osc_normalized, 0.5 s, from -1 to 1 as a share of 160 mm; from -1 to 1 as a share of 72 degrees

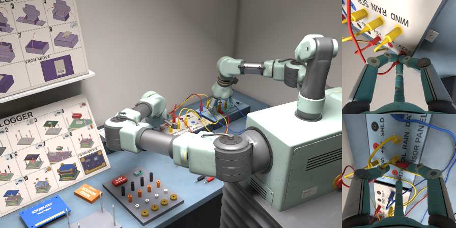R 690 -166 76, 27 -5 -96, -94 18 -27, 46, tips 0 -32 147, 27 15 146, -26 15 147. L 691 129 73, 57 -34 -75, -63 41 -66, 5, tips 0 8 144, 11 -5 144, -11 -5 145. Base. Camera -603 701 910, 78 -38 -49, -44 -90 0

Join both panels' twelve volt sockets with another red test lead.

[-0.006, -0.053, 0.005, 0.023, -0.178, 0.253, 0.62, 0.000, 0.070, 0.000, -0.058, -0.033, 0.000, 0.048, -0.026, -0.001, 0.000, 0.000, 0.000, 0.000, 0.000, 0.000, 1.00, 0.000, 0.000, 0.000, 0.000, 0.000, 0.000, 0.000, 0.000, 0.000, 0.000, 0.000, 0.000]
